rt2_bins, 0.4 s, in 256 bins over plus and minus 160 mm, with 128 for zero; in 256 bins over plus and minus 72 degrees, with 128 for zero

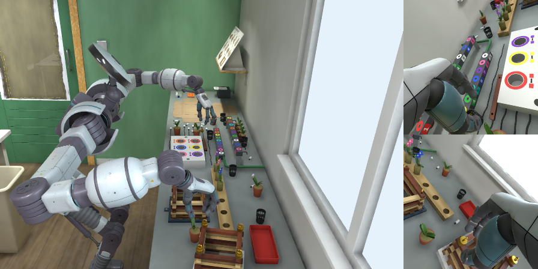R 564 -615 218, 0 0 -100, 90 43 0, 36, tips 21 30 153, 34 86 155, 9 86 155. L 633 419 140, -1 1 -100, -68 73 1, 49, tips 21 -29 153, 34 -84 155, 9 -111 155. Base. Camera 507 -1596 976, 5 91 -42, 100 -4 3

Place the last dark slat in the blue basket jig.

0 128 128 128 128 128 128 178 128 128 128 128 128 128 128 128 128 129 112 125 127 128 171 167 128 128 128 128 127 129 128 133 128 128 128 128
